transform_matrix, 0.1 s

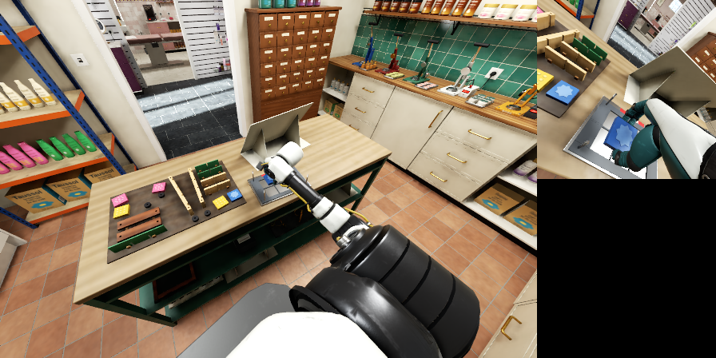R 479 -430 120, 0 0 -100, 97 -25 0, 51, tips 16 14 124, 24 80 125, 6 80 125, -10 43 56, -22 42 51. Base. Head -40 46. Camera 56 -57 693, 53 -45 -72, -64 -77 0
matrix: 0.253 0.967 0.003 0.479 0.967 -0.253 -0.002 -0.430 -0.001 0.004 -1.000 0.120; gripper: 0.051; thumb: 0.016 0.014 0.124; index: 0.024 0.080 0.125; middle: 0.006 0.080 0.125; ring: -0.010 0.043 0.056; little: -0.022 0.042 0.051
base: 0.000 0.000 0.000
head: -0.698 0.799

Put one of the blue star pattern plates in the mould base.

matrix: 0.253 0.967 0.004 0.478 0.967 -0.253 -0.001 -0.431 0.000 0.004 -1.000 0.103; gripper: 0.036; thumb: 0.016 0.029 0.122; index: 0.023 0.074 0.125; middle: 0.006 0.072 0.123; ring: -0.011 0.043 0.056; little: -0.021 0.042 0.051
